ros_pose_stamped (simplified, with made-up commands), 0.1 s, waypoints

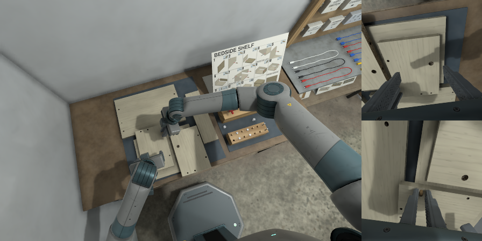R 580 111 913, -1 31 -95, -100 -1 1, 16. L 471 207 953, 37 -1 -93, -1 100 -2, 100. Base. Camera 301 112 1810, 33 -11 -94, -31 -95 0
right_pose: {position: {x: 0.5797, y: 0.1108, z: 0.9134}, orientation: {x: -0.702, y: 0.695, z: 0.115, w: 0.107}}
right_gripper: {position: 0.0159}
left_pose: {position: {x: 0.4713, y: 0.2068, z: 0.9534}, orientation: {x: -0.007, y: 0.982, z: -0.008, w: 0.188}}
left_gripper: {position: 0.1000}
base: {forward: 0.0000, left: 0.0000, turn_left: 0.000}

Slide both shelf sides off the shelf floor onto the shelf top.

right_pose: {position: {x: 0.5808, y: 0.1112, z: 0.9125}, orientation: {x: -0.702, y: 0.696, z: 0.112, w: 0.101}}
left_pose: {position: {x: 0.4260, y: 0.1995, z: 0.9383}, orientation: {x: -0.010, y: 0.988, z: -0.009, w: 0.152}}
base: {forward: 0.0003, left: -0.0004, turn_left: 0.000}
